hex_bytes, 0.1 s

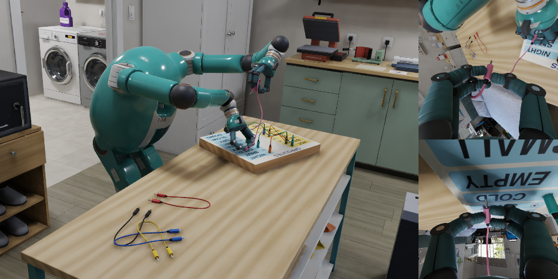R 189 641 1606, 41 76 -50, 77 1 64, 5, tips 0 -13 130, 12 10 130, -12 10 130. L 202 390 1609, -43 67 -60, 58 71 39, 1, tips 0 12 130, 12 -10 132, -12 -3 129. Base. Camera 705, 2 35 94, 100 -6 0

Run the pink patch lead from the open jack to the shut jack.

8067FE803800800800FFF800800800800800800800800800800800800800800800FFF800800800800800800800800800800800800
